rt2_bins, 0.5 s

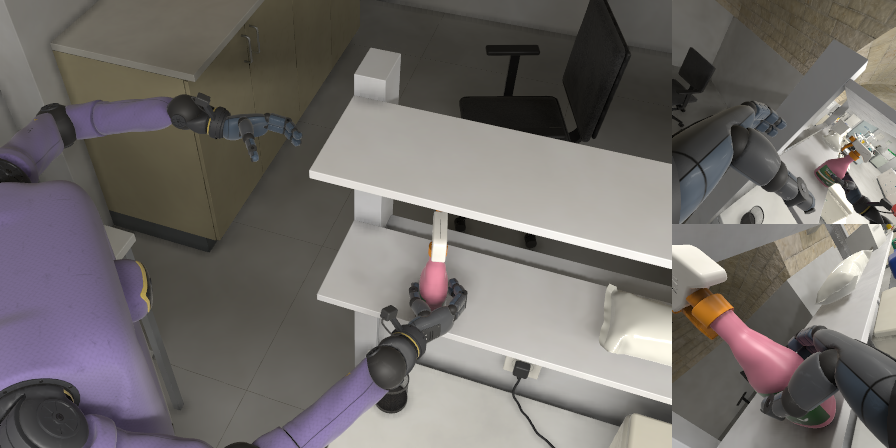R 702 -120 65, 41 90 -16, 91 -41 0, 53, tips 17 7 106, 26 76 107, 7 76 107. L 535 242 191, 24 -95 -22, -96 -26 7, 83, tips 17 11 104, 26 -92 107, 7 -92 107. Camera 213 -823 1143, 27 63 -73, 91 -41 -2

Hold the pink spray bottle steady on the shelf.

0 128 128 128 128 128 128 161 129 146 125 128 116 125 128 124 127 128 128 128 128 128 128 0 128 128 128 128 128 128 128 128 128
